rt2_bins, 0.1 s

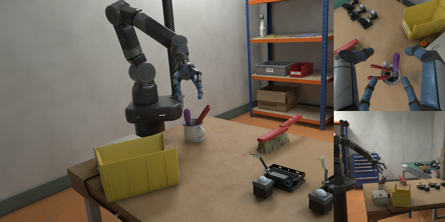R 426 259 208, 69 14 -71, -42 -72 -55, 97, tips 0 -57 146, 57 0 146, 0 57 146, -57 0 146. Camera 1679 313 500, -95 -12 -28, -9 99 -11

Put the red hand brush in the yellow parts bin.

0 131 140 133 135 134 123 89 128 128 128 128 128 128 128 128 128 128 128 128
